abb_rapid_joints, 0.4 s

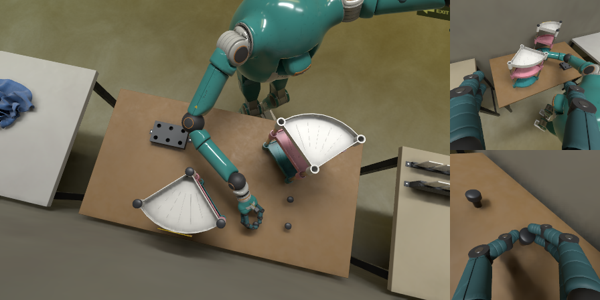R joints 43 59 -26 82 -138 35 -80, 683 -403 44, 82 6 -58, 23 -95 23, 17, tips 0 -17 145, 12 12 144, -12 22 147. L joints 115 78 -10 100 -57 102 -71, 325 186 638, 41 -70 -58, -86 -51 0, 126, tips 0 75 145, 12 -74 147, -12 -74 147. Torso joints 443. Base. Camera 568 -493 1208, -20 8 -98, 40 92 -1
T_ROB_R: MoveAbsJ [43.2,58.7,-26.2,81.7,-138.4,34.8,-80.4], vmax, fine, tool0;
T_ROB_R: g_MoveTo 17.3;
T_ROB_R: Set_thumb [0.0,-17.2,144.7];
T_ROB_R: Set_index [11.5,12.4,144.1];
T_ROB_R: Set_middle [-11.5,22.0,146.7];
T_ROB_L: MoveAbsJ [114.8,78.3,-9.6,99.7,-57.1,101.6,-70.7], vmax, fine, tool0;
T_ROB_L: g_MoveTo 126.1;
T_ROB_L: Set_thumb [0.0,75.1,145.4];
T_ROB_L: Set_index [11.5,-74.1,146.5];
T_ROB_L: Set_middle [-11.5,-74.1,146.5];
Set_torso [443.2];
Set_base [0.0,0.0,0.0];

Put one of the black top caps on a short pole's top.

T_ROB_R: MoveAbsJ [43.6,64.0,-23.2,93.2,-137.4,44.2,-75.2], vmax, fine, tool0;
T_ROB_R: g_MoveTo 17.7;
T_ROB_R: Set_thumb [0.0,-16.9,144.8];
T_ROB_R: Set_index [11.5,18.5,146.3];
T_ROB_R: Set_middle [-11.5,16.7,145.7];
Set_base [0.0,0.2,0.0];
